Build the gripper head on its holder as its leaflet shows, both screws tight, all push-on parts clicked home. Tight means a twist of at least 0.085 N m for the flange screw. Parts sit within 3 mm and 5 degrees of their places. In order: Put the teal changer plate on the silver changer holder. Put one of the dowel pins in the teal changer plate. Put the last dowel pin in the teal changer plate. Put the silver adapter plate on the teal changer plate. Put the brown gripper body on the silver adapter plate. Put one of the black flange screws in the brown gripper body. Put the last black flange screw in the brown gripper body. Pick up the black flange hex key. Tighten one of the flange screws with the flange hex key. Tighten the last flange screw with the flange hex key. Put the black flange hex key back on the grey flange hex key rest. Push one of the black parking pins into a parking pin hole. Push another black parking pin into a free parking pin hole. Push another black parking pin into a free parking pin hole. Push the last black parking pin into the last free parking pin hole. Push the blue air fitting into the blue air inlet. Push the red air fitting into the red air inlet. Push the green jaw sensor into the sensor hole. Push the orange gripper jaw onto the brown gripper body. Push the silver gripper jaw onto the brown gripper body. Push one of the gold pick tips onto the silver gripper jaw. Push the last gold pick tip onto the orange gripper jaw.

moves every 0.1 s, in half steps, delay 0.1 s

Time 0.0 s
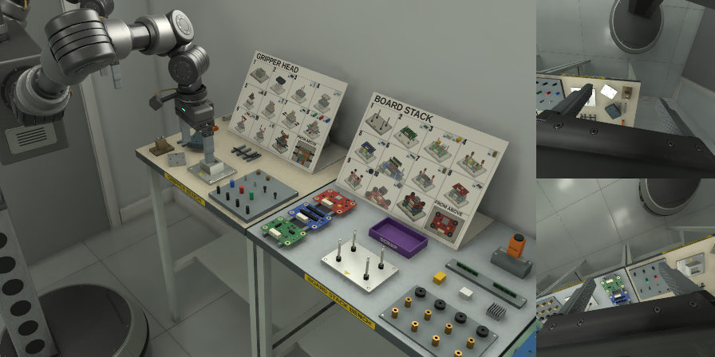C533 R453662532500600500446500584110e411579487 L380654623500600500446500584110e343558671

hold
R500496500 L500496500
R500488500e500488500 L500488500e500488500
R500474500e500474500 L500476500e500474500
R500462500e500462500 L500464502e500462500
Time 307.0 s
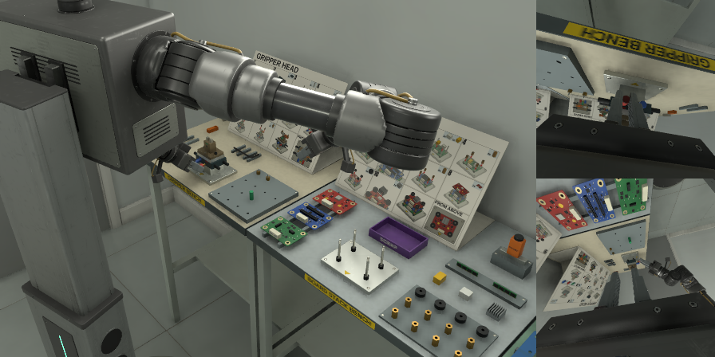C533 R518669538455571554424500435021e549602440 L443718602553571546435500576011e341676589

L508500506
L508498506
L507498507
L507500507
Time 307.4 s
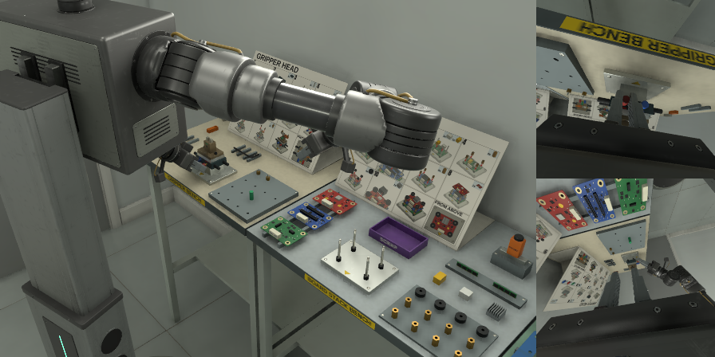C533 R518669538455571554424500435021e549602440 L444718604553571546435500576011e342676589

L507500507
L507500507
L509500508
L510500510500500500500
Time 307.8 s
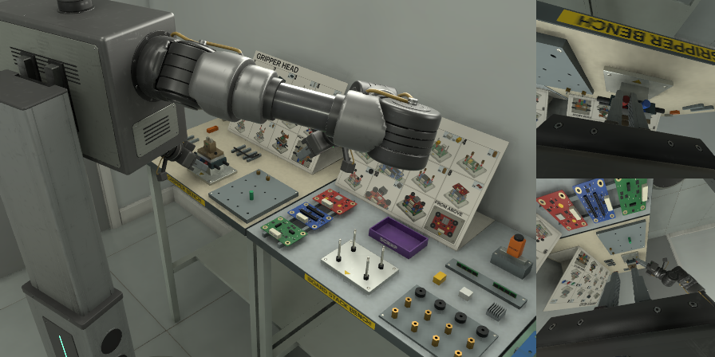C533 R517669537455571554424501435021e549602440 L446718605553571546435500576011e343676589

L513500513
L516500516e507496512
L502502504e497500501
hold
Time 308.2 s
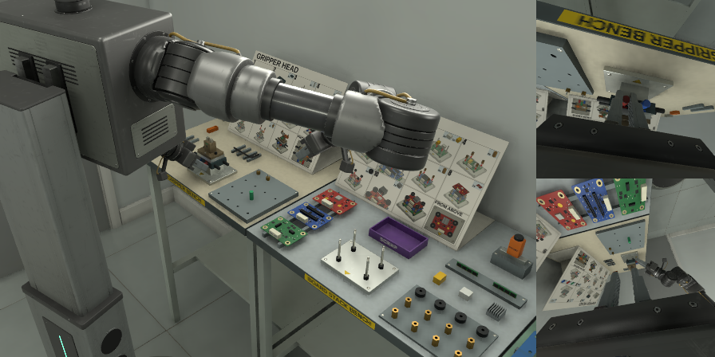C533 R517668537455571554424501435021e549602440 L446718605553572546435500576011e343676590

hold
hold
hold
hold
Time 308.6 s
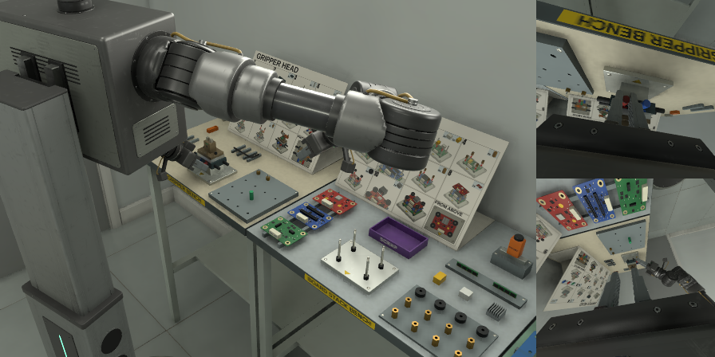C533 R517669537455571554424501435021e549602440 L446718605553571546435500576011e343676590

L502500501
hold
hold
hold
